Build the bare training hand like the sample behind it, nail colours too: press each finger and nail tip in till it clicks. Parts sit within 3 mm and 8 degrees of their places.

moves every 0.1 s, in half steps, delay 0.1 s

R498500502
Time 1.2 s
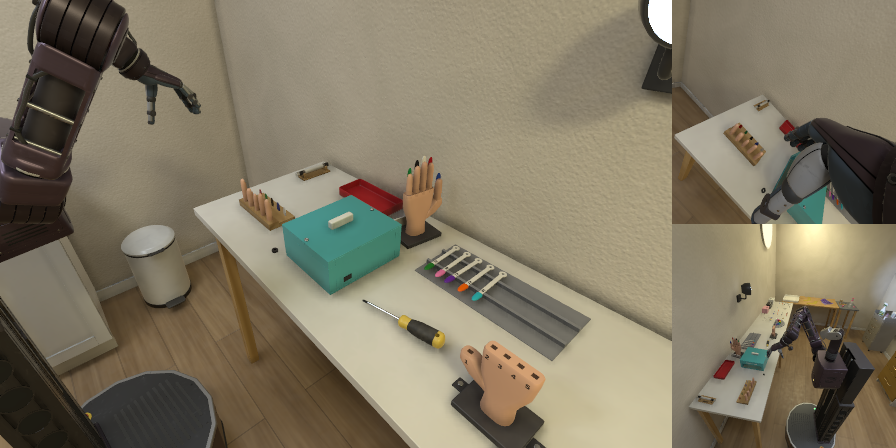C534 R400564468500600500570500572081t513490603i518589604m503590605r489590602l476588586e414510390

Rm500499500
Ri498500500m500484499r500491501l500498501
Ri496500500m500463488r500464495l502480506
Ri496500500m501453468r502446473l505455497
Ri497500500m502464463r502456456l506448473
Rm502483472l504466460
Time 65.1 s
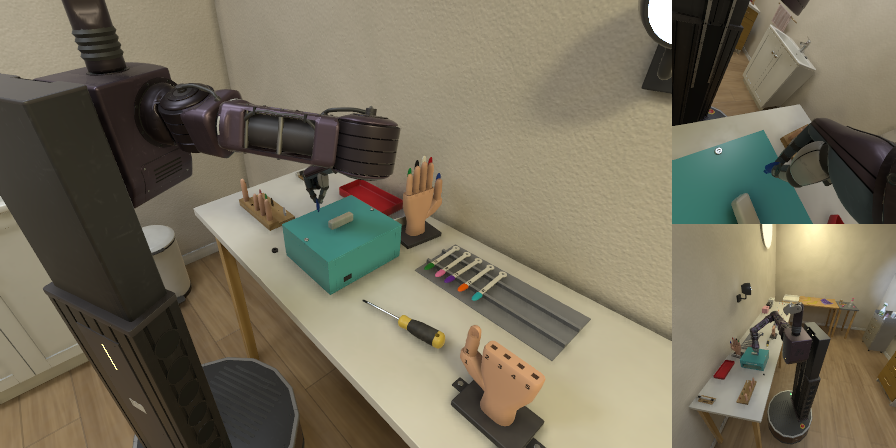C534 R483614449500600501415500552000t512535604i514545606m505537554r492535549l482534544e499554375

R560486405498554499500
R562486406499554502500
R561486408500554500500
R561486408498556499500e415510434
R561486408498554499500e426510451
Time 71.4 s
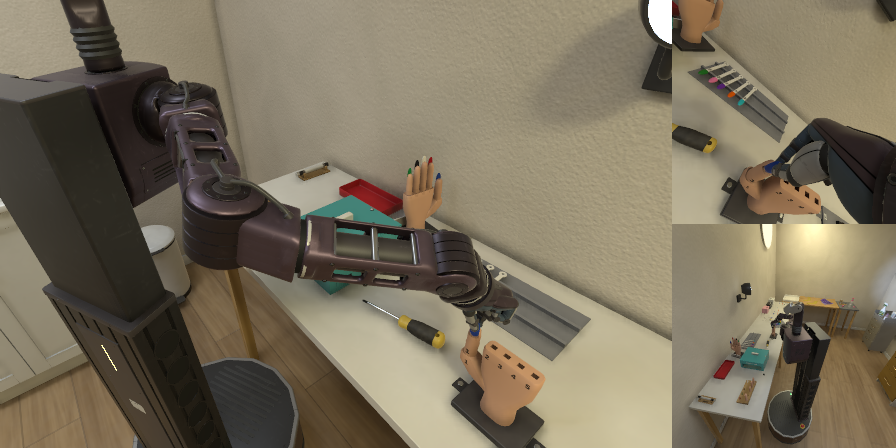C534 R545616354503600499585498553000t513535604i514545606m505537553r492536547l482535543e461556342

hold
hold
R498498504t502509497i502491497
Rt500501500i500501500
R498494504t500498500i500502500
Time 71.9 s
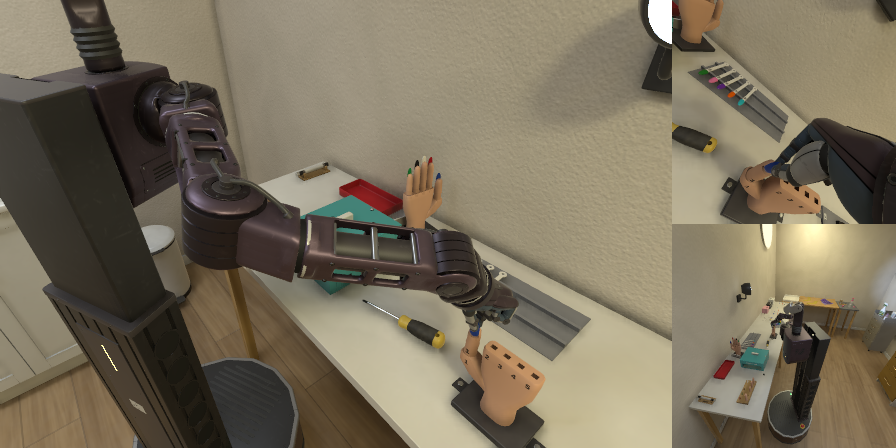C534 R545616354503600499585498553000t513534605i514546606m505537553r492536547l482535543e461556342

R498488504t500496500i499504500
R494478506500498500500t500489499i499509499m500500502r500500501l500500501
R485472515500492500500t500479499i499520499m500498503r500499504l501497503e487494495
R462476536500474500500t500482500i499517500m500499506r500499503l500499503e475502491
R438484560500456500500m500500503r500498505l501498505e467506489
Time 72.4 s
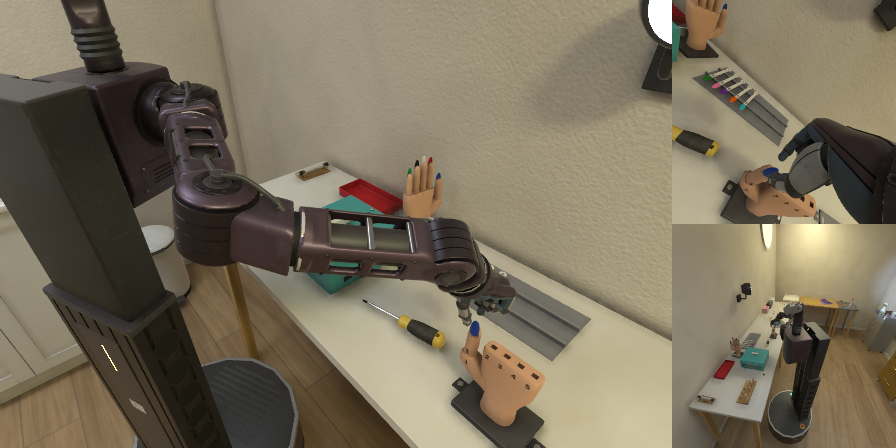C534 R540610359503600499578498563023t513515604i512565605m505536557r492535550l482534545e458554341

R424492577500444500500i500503500m500500505r500500503e465508490
R418498585500438500500m500500504r500501503l500499503e474512493
R417502587499436502500m500500504r500500502e480516496
R420502586501438503500r500499502l500500501
R421504587501438503500
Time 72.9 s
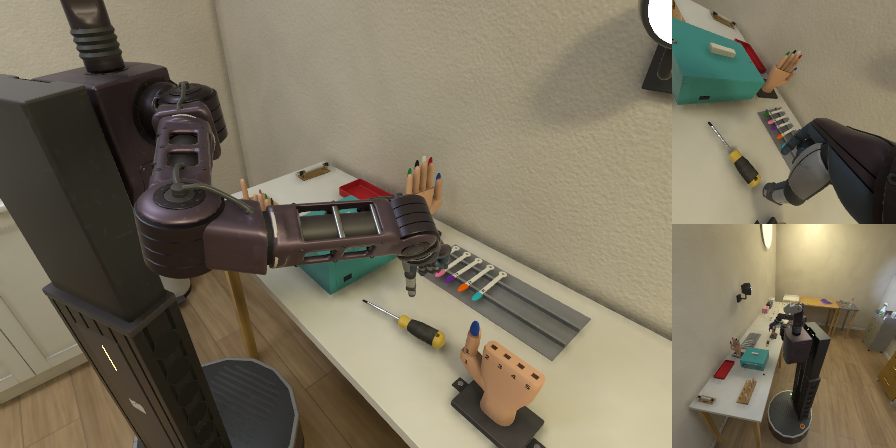C534 R519610380503600500534499594026t512512605i512566605m505536562r492534555l482533549e450556339

R420506589501438503500l501500501
R419508591501436503500e512510504
R421508592502436501500e520514506
R423508593500436500500e535504510
R425508594499438502500e549504515
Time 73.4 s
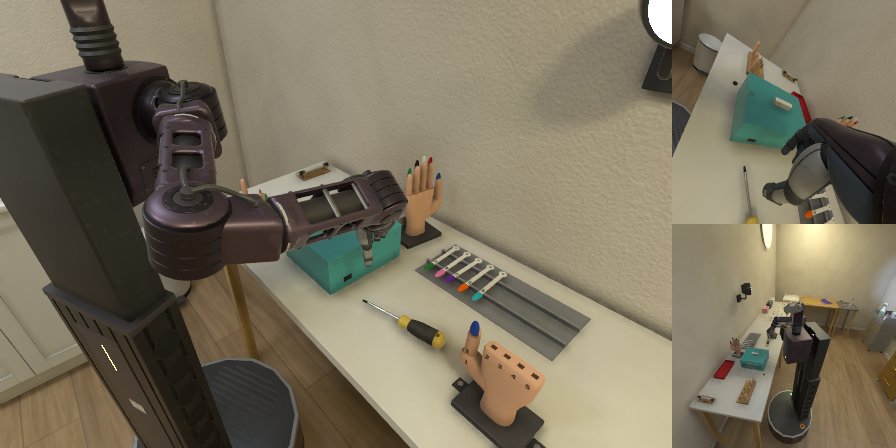C534 R501612401503600501483499598026t512512605i512566605m505536562r492534555l482532550e454557340

R427508593499438502500e563502522
R427508594501438503500e576502532
R428510595501438503500e590502544
R429510598499438502500e603502558
R431510599500438500500e614498579
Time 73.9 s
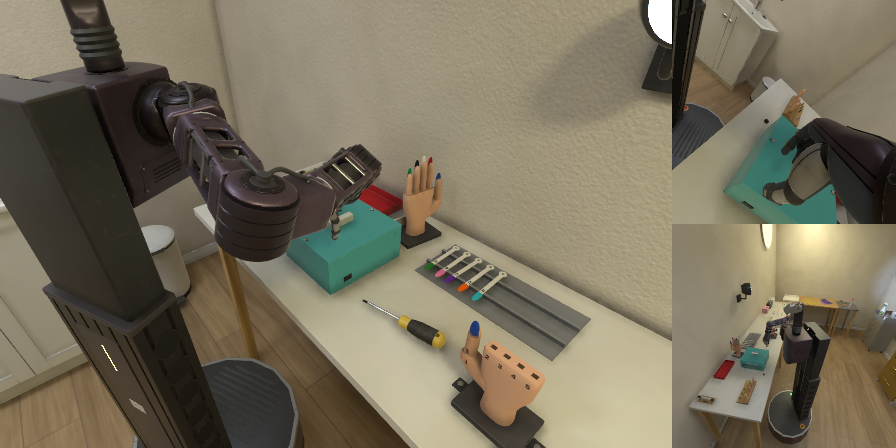C534 R482614425501600501433500574026t512512605i512566605m505536562r492534555l482532550e475557350

R432510597500438500500e620490603
R432512597500438500500
R434510598499438502500
R435512599499440502500
R435514599500440500500
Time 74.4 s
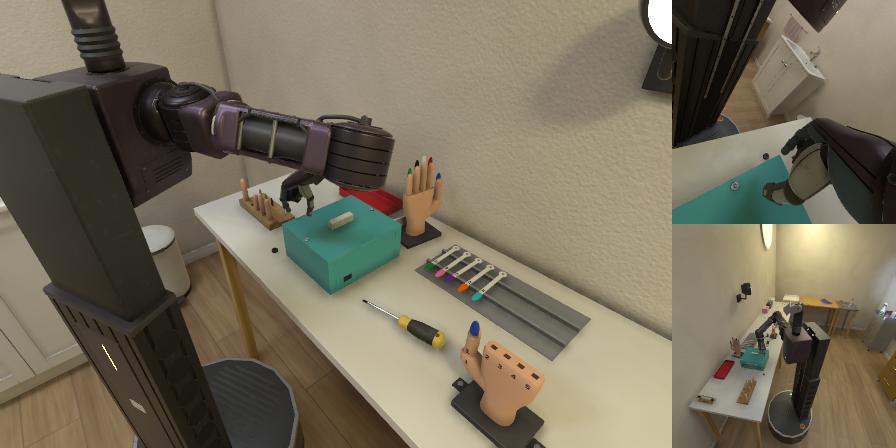C534 R465617450500600500404500526026t512512605i512566605m505536562r492534555l482532550e505552387

R437514600500438500500e542478700
R439514601502440501500e512488697
R440516599502440501500e486498687
R440516599500440500500
R441516598501442498500
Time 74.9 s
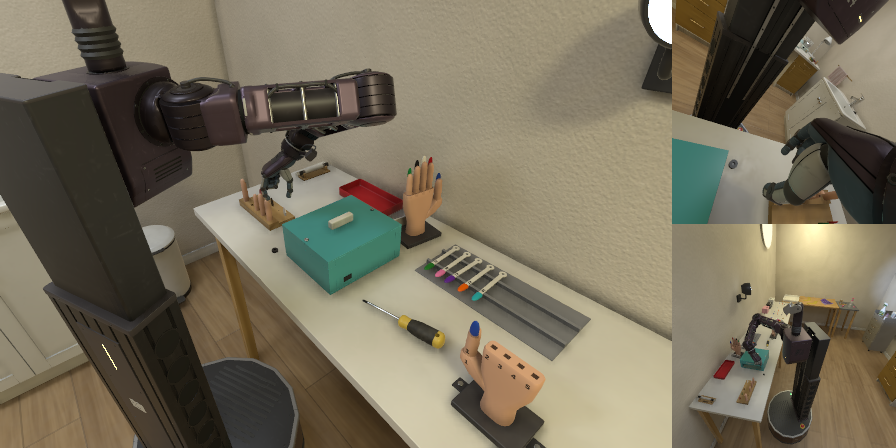C534 R448622479500600499406500466026t512512605i512566605m505536562r492534555l482532550e506550438

R445520591501444498500
R453522575502454501500
R466520554502468501500
R482518529503482499500
R493516510501492498500
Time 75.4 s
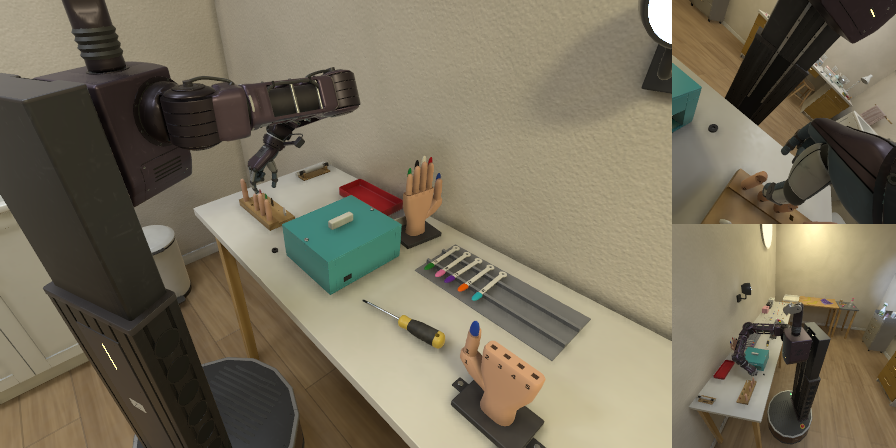C534 R439627494500600500421500438026t512512605i512566605m505536562r492534555l482532550e492555463

R497510501
hold
hold
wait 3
R497500496
R496500495
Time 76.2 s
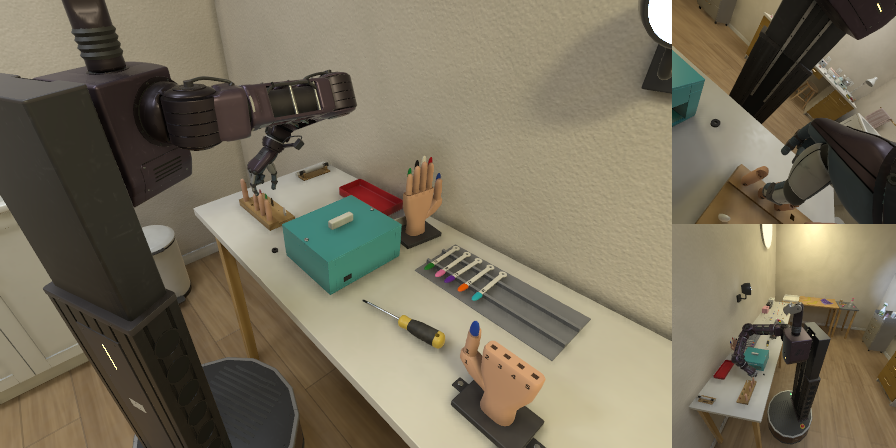C534 R439628494500600500421500438026t512512605i512566605m505536562r492534555l482532550e492556463

R497500496
hold
hold
R496522498t500505500i500495500
R496544498
R498552499t500505500i500495500
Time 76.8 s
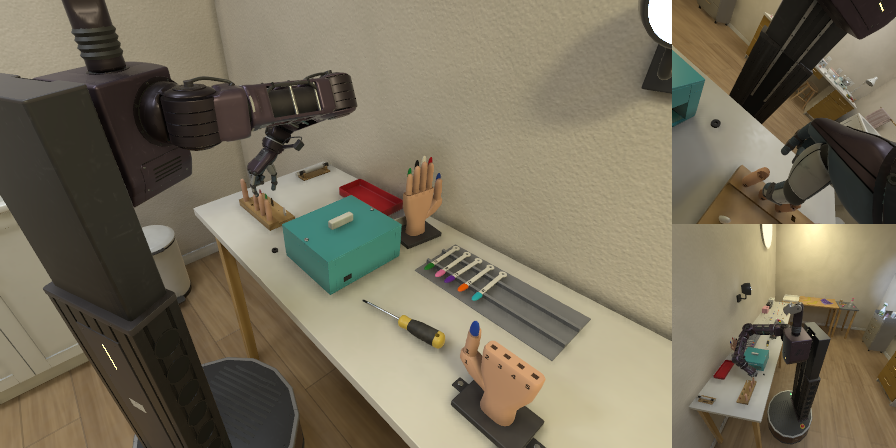C534 R439632493500600500421500438023t513514605i512564605m505536562r492534555l482532550e491559464

R498544499t500505500i500495500
R498532499t500505500i500495500
R498520499t500505500i500495500
Rt500505500i500495500
Rt500505500i500495500
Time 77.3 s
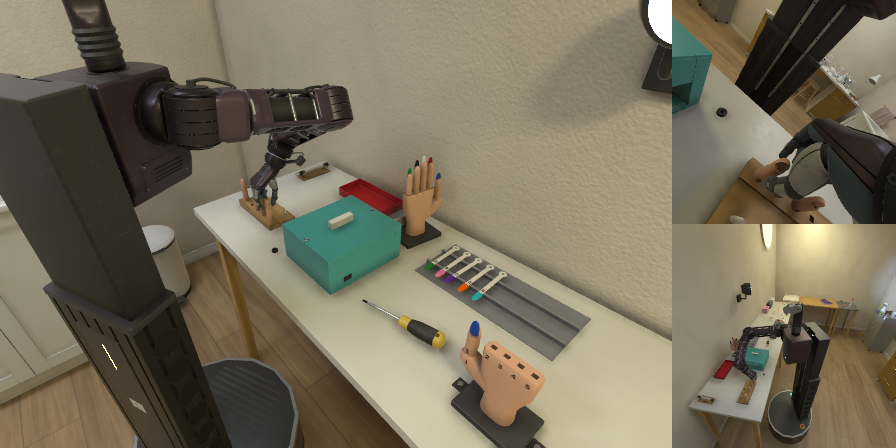C534 R439641493500600500421500438012t513522605i513556605m505536562r492534555l482532550e490564464

Rt500505500i500495500
Rt500505500i501495500
Rt500505500i501494500
Rt500504499i501495499
Rt501508497i501492497m500500497r500500498l500500498
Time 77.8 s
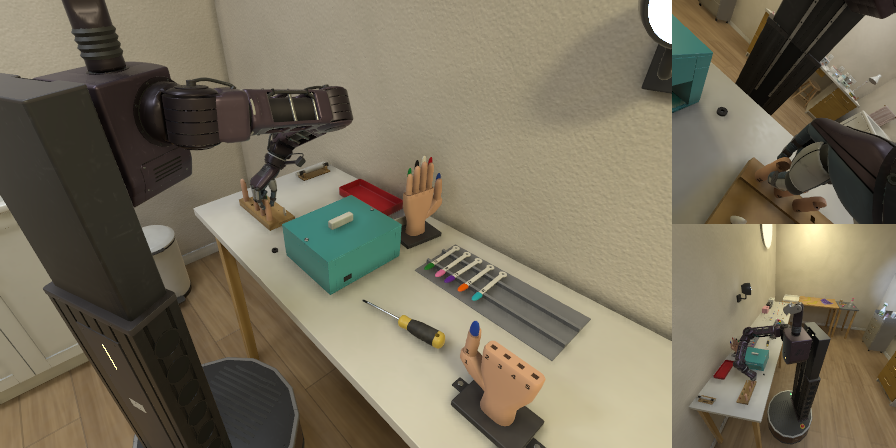C534 R439640493500600500421500438006t513526605i513552606m505536562r492534555l482532550e490564464

R497492501
R498480499t501511497i501490497r500500497
R499456497500502500500m500500497l501500498
R505436491500506500500r500500498
R522428476500516500500
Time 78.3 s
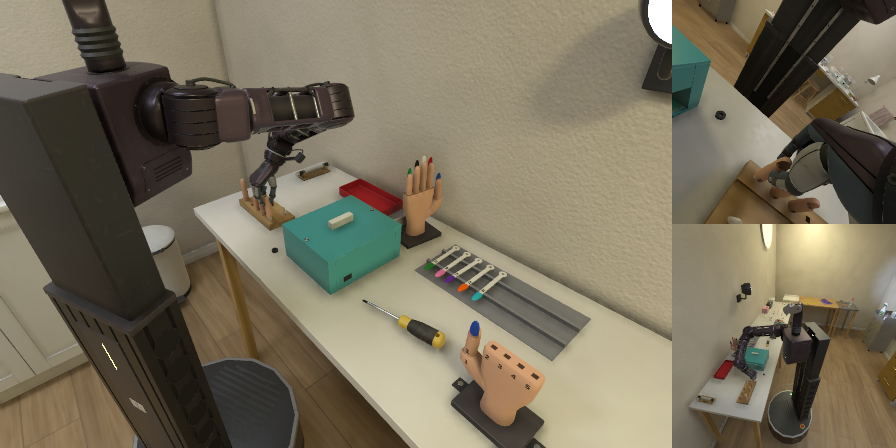C534 R440634493500600500421500439005t513526605i513551606m505537558r492534552l483533547e492559462

R542428456500530500500m500500497r500500498l500500498
R556436442500540500500
R566444431500546500500
R570454429500550500500m500501498r499501498l500501499
R571458427497550501500e536474353
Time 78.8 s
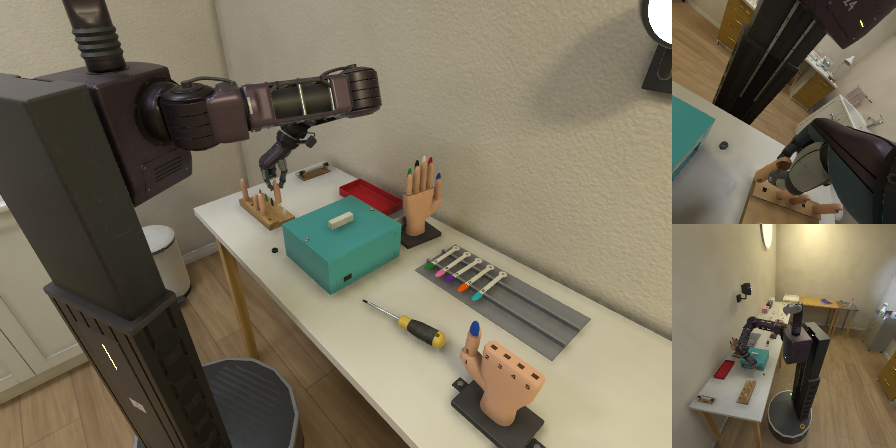C534 R454618479500600501405501468005t513526605i513551606m506537555r492534550l483533545e507548434

R569462426497550501500
R568466423498552499500
R569470422498552499500
R569470422500552500500r500501499l500501499
R570472420500554500500
